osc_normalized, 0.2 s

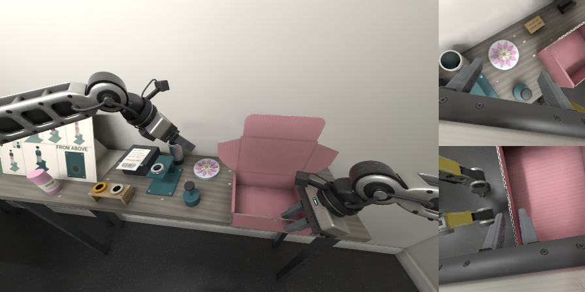R 317 -156 72, 1 45 -89, 100 -2 0, 24. L 472 157 209, 40 -45 -80, -72 -70 3, 91. Base. Head 6 39. Camera 125 8 472, 77 8 -63, 10 -100 0

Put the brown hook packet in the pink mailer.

[0.006, -0.006, 0.120, 0.000, 0.000, 0.000, 0.48, 0.079, -0.071, -0.069, -0.032, -0.024, -0.206, -0.58, 0.000, 0.000, 0.000, 0.000, 0.000]
